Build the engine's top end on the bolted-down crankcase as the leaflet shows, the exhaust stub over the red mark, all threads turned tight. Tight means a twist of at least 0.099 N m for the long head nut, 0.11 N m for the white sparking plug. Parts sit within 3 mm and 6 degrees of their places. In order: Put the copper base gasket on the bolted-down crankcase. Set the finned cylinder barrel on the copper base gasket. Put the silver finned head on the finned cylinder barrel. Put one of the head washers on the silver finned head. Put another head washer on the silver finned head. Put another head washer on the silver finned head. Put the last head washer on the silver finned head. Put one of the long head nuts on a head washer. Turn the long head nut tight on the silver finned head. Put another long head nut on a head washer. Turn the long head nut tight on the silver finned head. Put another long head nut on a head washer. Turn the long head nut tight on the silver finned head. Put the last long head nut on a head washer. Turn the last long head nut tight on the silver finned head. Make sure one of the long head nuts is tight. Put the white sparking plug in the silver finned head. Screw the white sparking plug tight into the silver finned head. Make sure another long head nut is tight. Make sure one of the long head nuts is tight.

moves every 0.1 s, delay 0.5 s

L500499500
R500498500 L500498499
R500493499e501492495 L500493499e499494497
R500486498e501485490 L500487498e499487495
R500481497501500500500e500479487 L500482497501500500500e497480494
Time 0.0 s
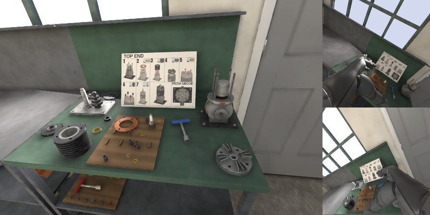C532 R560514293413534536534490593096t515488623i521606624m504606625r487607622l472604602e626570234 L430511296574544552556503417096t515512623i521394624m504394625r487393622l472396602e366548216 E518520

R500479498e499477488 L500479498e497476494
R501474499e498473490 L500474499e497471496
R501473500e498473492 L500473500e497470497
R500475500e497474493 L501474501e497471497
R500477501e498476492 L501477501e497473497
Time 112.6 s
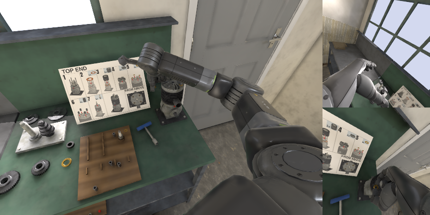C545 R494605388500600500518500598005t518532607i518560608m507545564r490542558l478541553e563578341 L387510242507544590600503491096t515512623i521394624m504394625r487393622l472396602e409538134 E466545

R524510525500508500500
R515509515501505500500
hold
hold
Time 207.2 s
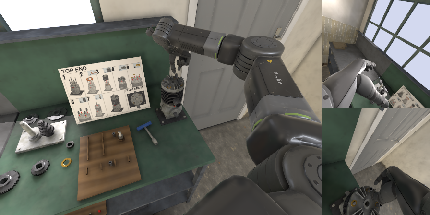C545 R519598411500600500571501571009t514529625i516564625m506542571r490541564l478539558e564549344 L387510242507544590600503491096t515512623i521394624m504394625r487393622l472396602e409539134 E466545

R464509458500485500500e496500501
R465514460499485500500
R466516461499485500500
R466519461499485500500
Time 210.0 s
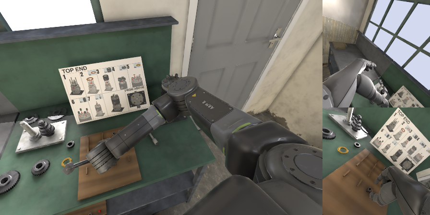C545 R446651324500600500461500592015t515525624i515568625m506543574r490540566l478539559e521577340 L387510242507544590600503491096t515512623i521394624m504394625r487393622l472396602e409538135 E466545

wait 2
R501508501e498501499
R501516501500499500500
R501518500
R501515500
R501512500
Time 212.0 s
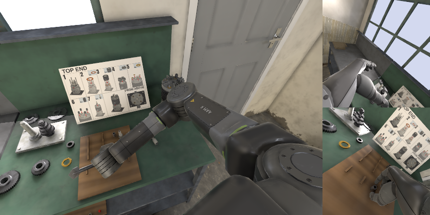C545 R446659325500600500460500592014t515527624i515567625m506543574r490540566l478539559e520581338 L387510242507544590600503491096t515512623i521394624m504394625r487393622l472396602e409538135 E466545

Rt500505500i500496500
Rt500502499i500499499
Rt501507498i501494498m500500499r500500499l500500499
Rt501512496i502488496m500500497r500500497l501500497
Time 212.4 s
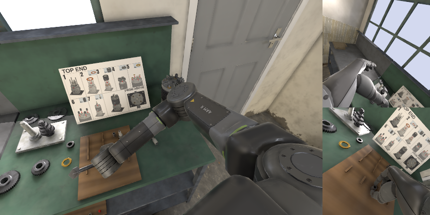C545 R446659325500600500460500592005t515533624i516562625m506543574r490540566l478539559e520581338 L387510242507544590600503491096t515512623i521394624m504394625r487393622l472396602e409538135 E466545

Rt501514495i502487495
R500498501t501514495i502487496m500500497r500500497l501501497
R500494501m500500497r500500497
R501488501m500500497r500500497l500500498
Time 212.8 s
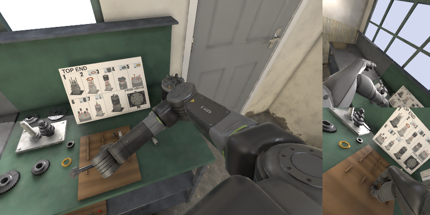C545 R446659325500600500460500592002t515535625i516560625m506544574r490540566l478539559e520581338 L387510242507543590600503491096t515512623i521394624m504394625r487393622l472396602e409538135 E466545

R501483500i502486495m500500497r500500497l500500498e500489504
R501481500e499487504
R500480501m500500497r500501497l500501498
R500485501
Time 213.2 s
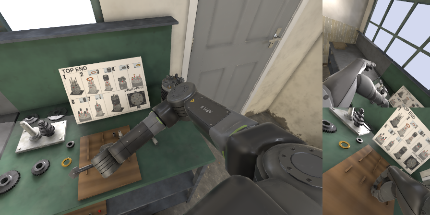C545 R446659325500600500460500592000t515537624i516560625m507544570r490540562l479540556e520581338 L387510242507544590600503491096t515512623i521394624m504394625r487393622l472396602e409539135 E466545

R500492501m500500497l500501498
Rr499501499
hold
Rm500501498r500501499
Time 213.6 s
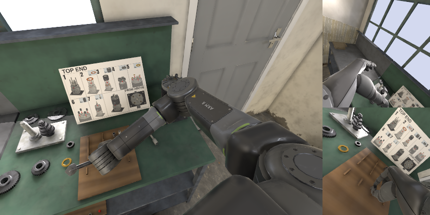C545 R446653325500600500460500592000t515537624i516559625m507544567r490540559l479540553e521578339 L387510242507543590600503491096t515512623i521394624m504394625r487393622l472396602e409539135 E466545

R502498503
R509492511500497500500
R516483522500495500500r500501499
R523476532500493500500e538474515
R526471536499491500500e545470514
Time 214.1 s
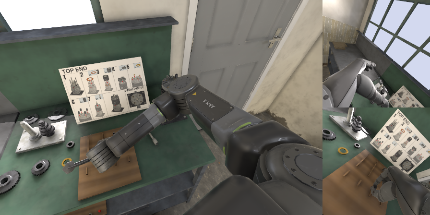C545 R446650325500600500460500592000t515537624i516559625m507544564r490541557l478541551e521576340 L387510242507543590600503491096t515512623i521394624m504394625r487393622l472396602e409539135 E466545

R527469538499490500500e548471510
R527468537500490500500e549471506
R527468537500491500500e548471502
R527469537500491500500
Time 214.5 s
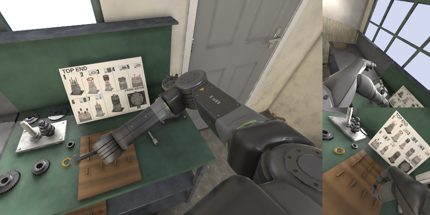C545 R450645330500600500456500590000t515537624i516559625m507545562r490542556l478541551e527573343 L387510242507543590600503491096t515512623i521394624m504394625r487393622l472396602e409539135 E466545

R526469537500491500500
R526470537500491500500
R528469539499491500500
R528470539499490500500e535482489
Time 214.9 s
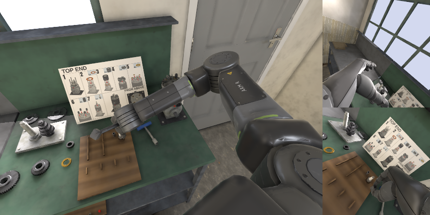C545 R461632345500600500443500582000t515537624i516559625m507545562r490543556l478541551e545561346 L387510242507544590600503491096t515512623i521394624m504394625r487393622l472396602e409539134 E466545

R528471539500490500500
R528473539500490500500
R529475540500491500500
R529477542500491500500
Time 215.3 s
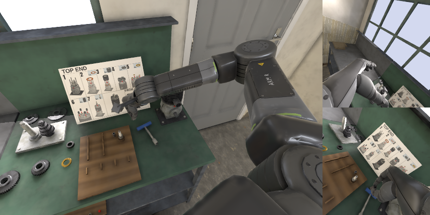C545 R472620360500600500433500575000t515537624i516559625m507545562r490543556l478541551e563552345 L387510242507543590600503491096t515512623i521394624m504394625r487393622l472396602e409539134 E466545

R530480542500490500500
R531483543501490500500
R531489543501490500500e502501499
R530494543500491500500
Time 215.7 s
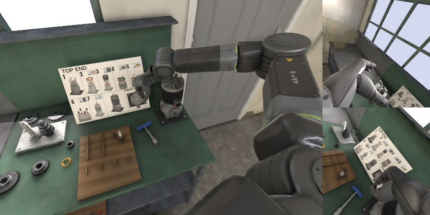C545 R483608376500600499424500565000t515537624i516559625m507545562r490543556l478541551e575546340 L387509242507544590600503491096t515512623i521394624m504394625r487393622l472396602e409539135 E466545

R525499536500492500500
R518503526500494499500
R509502514501497499500
hold
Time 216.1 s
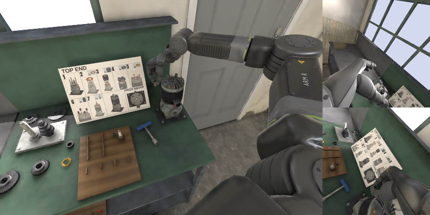C545 R496600393500600500416500554000t515537624i516559625m507545562r490543556l478541551e581546338 L387509242507544590600503491096t515512623i521394624m504394625r487393622l472396602e408539134 E466545

R500499500
hold
hold
Rt502513496
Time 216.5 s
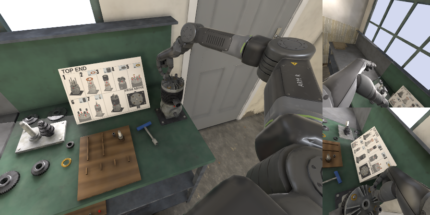C545 R505601407500600499411500545000t515537624i516559625m507545562r490543556l478541551e578548339 L387510242507544590600503491096t515512623i521394624m504394625r487393622l472396602e408539134 E466545

R499500500
hold
hold
hold
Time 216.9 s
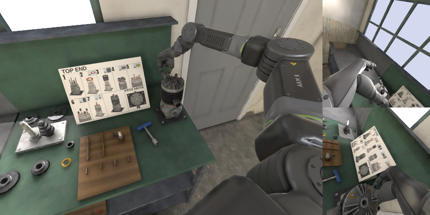C545 R506600407500600500411500545000t515537624i516559625m507545562r490543556l478541551e578548339 L387510242507544590600503491096t515512623i521394624m504394625r487393622l472396602e409539134 E466545

R499499500500499500500
R498500500
R498501500499499500500
R499503500
R500504500
R500504501
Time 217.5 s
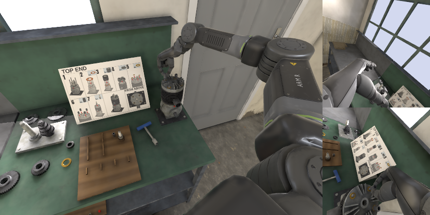C545 R505601407500600500411500545001t515537624i516559625m507545562r490543556l478541551e578548339 L387510242507544590600503491096t515512623i521394624m504394625r487393622l472396602e409539134 E466545

R500504501
R500504500
R500505500
R500505500
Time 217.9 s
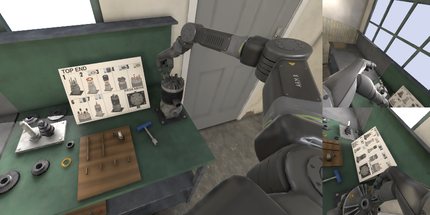C545 R505601407500600499410500544001t515537624i516559625m507545562r490543556l478541551e577549340 L387510242507544590600503491096t515512623i521394624m504394625r487393622l472396602e409539134 E466545

R499504500
hold
R499500500
hold
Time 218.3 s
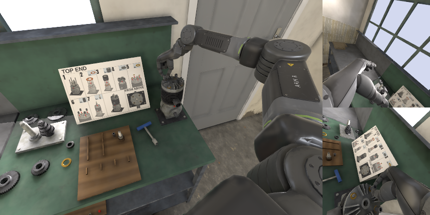C545 R505603407500600499410500544001t515537624i516559625m507545562r490543556l478541551e577549340 L387510242507544590600503491096t515512623i521394624m504394625r487393622l472396602e409539134 E466545

R499500500500500500500
hold
hold
hold
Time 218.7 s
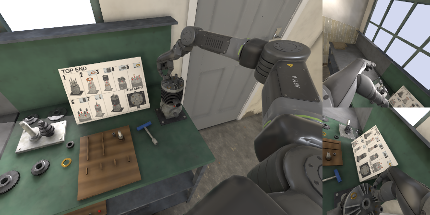C545 R505604407500600500410500544001t515536624i516559625m507545562r490543556l478541551e577550340 L387510242507543590600503491096t515512623i521394624m504394625r487393622l472396602e408539135 E466545

Rt502508497i501492497
Rt500501500i500499500
Rt500499500i500501500
Rt500499500i500502500
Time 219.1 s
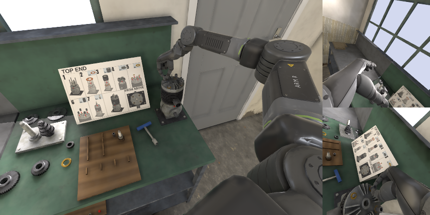C545 R505603407500600500410500544001t515536624i516559625m507545562r490543556l478541551e577550340 L387510242507544590600503491096t515512623i521394624m504394625r487393622l472396602e408539134 E466545

Rt500498500i500502500
Rt500498500i499502500
Rt500498500
Rt501497500i500501500m500500502r500498502l500499502
Rm500499507r500498506l500498505
Ri500501500m500499505r500499505l500499504
R500499497499500497500m499499507r500500503
R500497489496500492500m499500505r500500502l501500502
R502496490495500489500m500500505r500500502
R509497506r500500502l500500502
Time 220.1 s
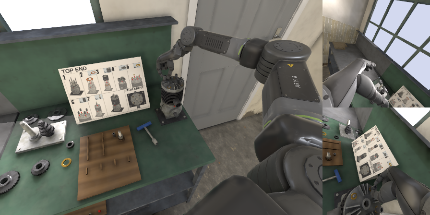C545 R505604407500600500410500544007t514532625i515563625m507545563r490542556l478541551e577550340 L387510242507544590600503491096t515512623i521394624m504394625r487393622l472396602e409539134 E466545

R509500520m500500502r500500502l500500502
R498504523r500500502
R485506512i500495499r500500502
R479504492l500500501
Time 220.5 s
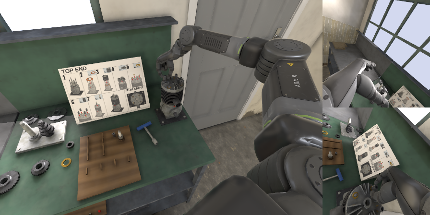C545 R505603405505600497410505544009t515530625i515564625m506543571r490541562l478540556e576549340 L387510242507544590600503491096t515512623i521394624m504394625r487393622l472396602e408539134 E466545

R487499479i500499500
R502495476500500500500e520493493
R515494488t505505499
R521495509t501502499
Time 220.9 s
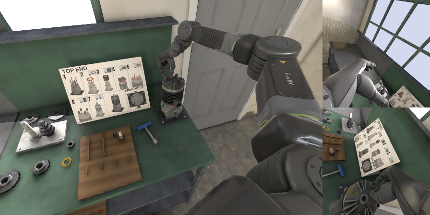C545 R507603410511599495411512544009t515530625i515565626m506543574r490541564l478540558e571549343 L387510242507544590600503491096t515512623i521394624m504394625r487393622l472396602e409539135 E466545

R513500522
R498504525t499500500
R485507513
R478504492
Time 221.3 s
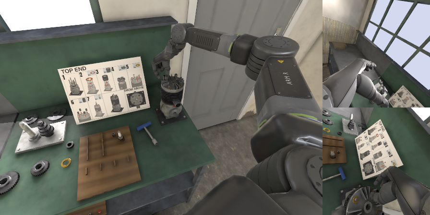C545 R502604405511599495411512544011t513527625i515563625m506543574r490541565l478540559e572548341 L387510242507544590600503491096t515512623i521394624m504394625r487393622l472396602e408539134 E466545

R487500478
R503495476t504502500
R515493487t507505500
R521495509t503502500e507498497
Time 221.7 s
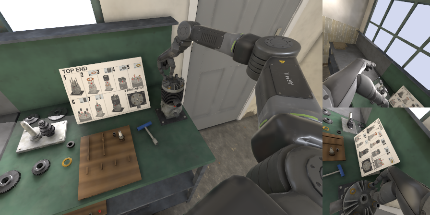C545 R507603410511599494411512544009t515530624i515565626m506543574r490541565l478540559e570548343 L387510242507543590600503491096t515512623i521394624m504394625r487393622l472396602e409539135 E466545

R513499522t500501500e490499504
R498504525t499500500
R485507513
R478504492
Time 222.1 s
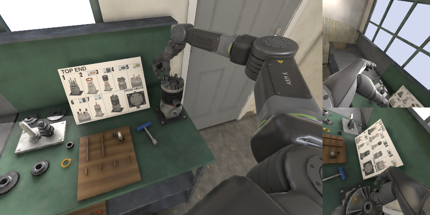C546 R502604405511599494411513544012t512527625i516563625m506543574r490541565l478540559e572548341 L387510242507544590600503491096t515512623i521394624m504394625r487393622l472396602e409539134 E466545

R487500478
R503495476
R515493487t506505499
R521495508
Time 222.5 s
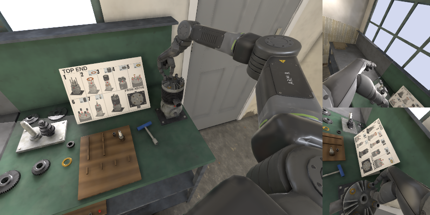C545 R507603410511599494411512544009t515530624i515565626m506543574r490541565l478540559e570548343 L387510242507543590600503491096t515512623i521394624m504394625r487393622l472396602e409539135 E466545

R513500522t501500500
R498505525t499500500e478501508
R485507513i499495499e479500507
R479504492e493496502
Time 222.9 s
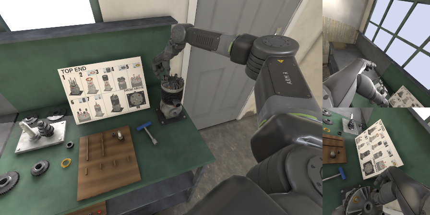C545 R502604404511599495411512544010t513529625i516563625m506543574r490541565l478540559e572548341 L387510242507544590600503491096t515512623i521394624m504394625r487393622l472396602e408539134 E466545

R487500478i499500500
R503495476t504502500i500501500
R515493488t506505500
R521495509t502502500
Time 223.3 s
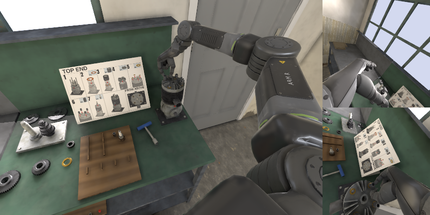C545 R508603409511599495411512544010t516530624i515566626m506543574r490541565l478540559e570548343 L387510242507543590600503491096t515512623i521394624m504394625r487393622l472396602e409539135 E466545

R513499523
R497504525t499500500i499498500
R484507513i500494499
R478504491i500498500
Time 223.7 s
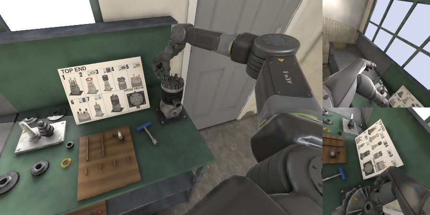C545 R502604404511599495411512544010t513529624i515564625m506543574r490541565l478540559e572547341 L387510242507544590600503491096t515512623i521394624m504394625r487393622l472396602e408539134 E466545

R487500478
R503496476t505502500
R515493487e520494492
R521495508t504501500
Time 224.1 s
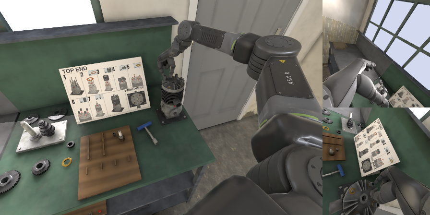C545 R507603410511599494411512544009t515530624i515565626m506543574r490541565l478540559e570548343 L387510242507543590600503491096t515512623i521394624m504394625r487393622l472396602e409539135 E466545

R513499522t500501500
R497504525t499500500
R485507513
R479504492
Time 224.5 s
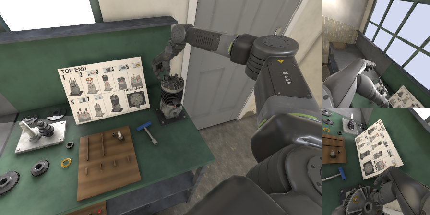C545 R502604404511599495411512544009t512529624i515564626m506543574r490541565l478540559e572548341 L387510242507544590600503491096t515512623i521394624m504394625r487393622l472396602e408539134 E466545

R487500478
R502495476
R515493488t506505499
R521496508
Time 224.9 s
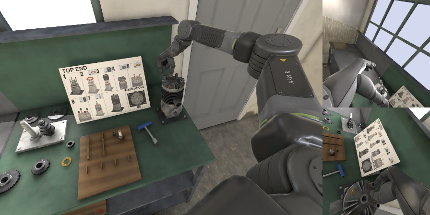C545 R507603410511599494411512544009t515530625i515565626m506543574r490541565l478540559e570547343 L387509242507543590600503491096t515512623i521394624m504394625r487393622l472396602e409538135 E466545

R514500522t501500500
R498504525t499500500e478501508
R485507513i500495498e478500508
R478504492i500498499e493497502
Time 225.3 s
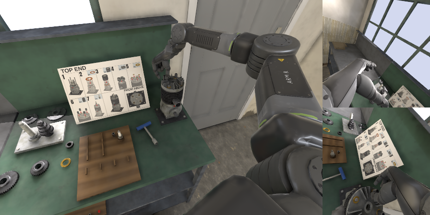C545 R502603404511599495411512544010t512529625i515564626m506543574r490541565l478540559e572547341 L387509242507544590600503491096t515512623i521394624m504394625r487393622l472396602e408538134 E466545

R487500478i499500500e510497497
R503495476t504502500i500501500e522496492
R515493488t506505500e521498492
R521496508e507499497
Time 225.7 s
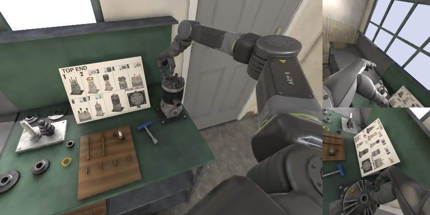C545 R507603410511599494411512544009t516530624i515565626m506543574r490541565l478540559e570548343 L387509242507543590600503491096t515512623i521394624m504394625r487393622l472396602e409539135 E466545

R513500522t501500500
R498504525t499500500i499499500
R485506513i499495500
R478504492
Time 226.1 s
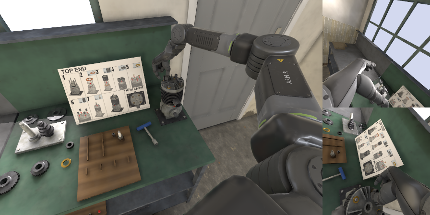C545 R502604404511599495411512544009t513529624i515563625m506543574r490541565l478540559e572547341 L387510242507544590600503491096t515512623i521394624m504394625r487393622l472396602e409539134 E466545

R487500478i500499500
R503495476t504502500
R512493483t507505499
R511495491
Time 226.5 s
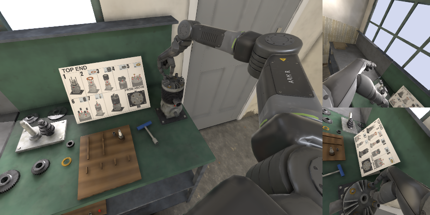C545 R507603410511599495411512544009t516530624i516565625m506543574r490541565l478540559e570547343 L387509242507543590600503491096t515512623i521394624m504394625r487393622l472396602e408538135 E466545

Rt501500500
R500500501t499499500
hold
R500500501
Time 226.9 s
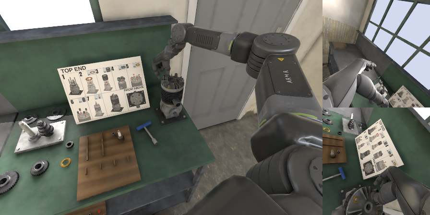C546 R502604405511599494411513544011t512527625i515563626m506543574r490541565l478540559e572546341 L387509242507544590600503491096t515512623i521394624m504394625r487393622l472396602e408538134 E466545

R506499510
R512499522
R503502525
R492506522
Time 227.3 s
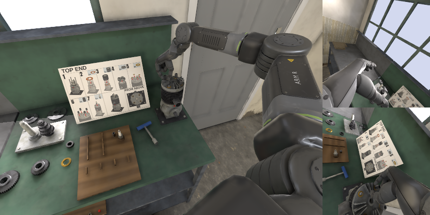C545 R505602402511599495411512544008t516530624i515563626m506543574r490541565l478540559e575546340 L387509242507544590600503491096t515512623i521394624m504394625r487393622l472396602e408538135 E466545

R480506502e486498504
R481502483e502492499
R495497476e517492494
R510494479t506505500e523497492
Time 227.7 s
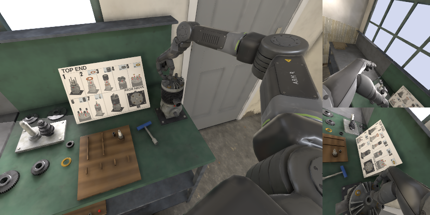C545 R507602406511599494411512543010t515530624i516566626m506543574r490541565l478540559e574547342 L387509242507543590600503491096t515512623i521394624m504394625r487393622l472396602e408538135 E466545

R520493498
R520497517
R505503524
R491507522t499499500
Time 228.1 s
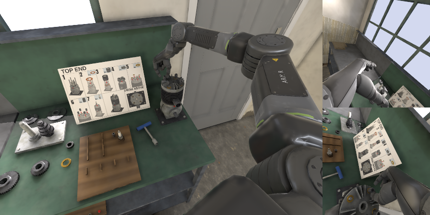C546 R502605407511599495411513544013t510526624i515564626m506543574r490541565l478540559e568547342 L387509242507544590600503491096t515512623i521394624m504394625r487393622l472396602e408539134 E466545

R480506502
R480502483
R495498476t501501500
R510494479t506505500
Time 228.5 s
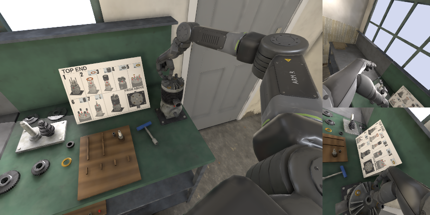C545 R507602406511599495411512543010t516530624i516567626m506543574r490541565l478540559e573547342 L387510242507543590600503491096t515512623i521394624m504394625r487393622l472396602e408539135 E466545

R520494499e515497494
R520497518e498499501
R504502524
R491506521
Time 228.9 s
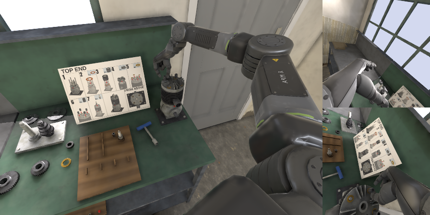C546 R502605407511599494411513544013t510526625i515564626m506543574r490541565l478540559e568547342 L387510242507544590600503491096t515512623i521394624m504394625r487393622l472396602e408539134 E466545

R480506502t500499500
R481502483
R495498476
R509494479t505505500
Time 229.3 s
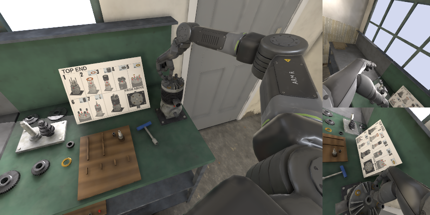C545 R507603406511599495411512544010t515531625i516568626m506543574r490541565l478540559e573547342 L387510242507543590600503491096t515512623i521394624m504394625r487393622l472396602e408539135 E466545

R520494499
R520497517t502500500e499498500
R505502524e483499506
R491506522t500499500e476502508
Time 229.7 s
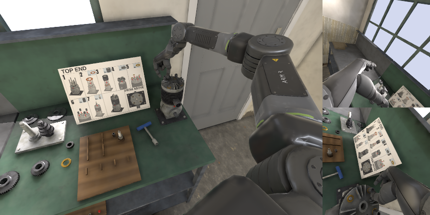C546 R502605407511599494411513544013t511526625i515564626m506543574r490541565l478540559e568547342 L387510242507544590600503491096t515512623i521394624m504394625r487393622l472396602e409539134 E466545

R480506502
R480502483
R495498476
R510494480t505505499
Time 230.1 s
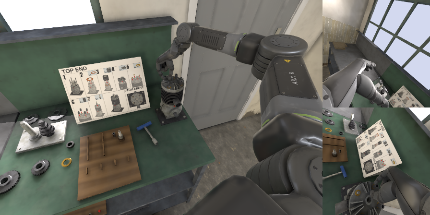C545 R507603406511599494411512543010t515531625i516567626m506543574r490541565l478540559e573547342 L387510242507543590600503491096t515512623i521394624m504394625r487393622l472396602e408539135 E466545

R521494499t503504499
R520498517t501501500
R504502523t500499500
R491506523t500499500
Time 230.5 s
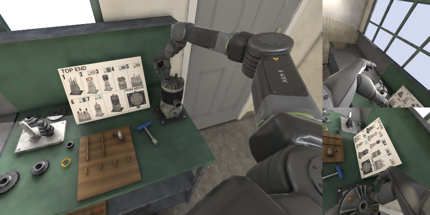C546 R502605407511599494411513544013t511525625i515564626m506543574r490541565l478540559e568546342 L387509242507544590600503491096t515512623i521394624m504394625r487393622l472396602e408539134 E466545

R480506503
R481502484e502495499
R495498476e517493494
R509494479t506505500e523493491
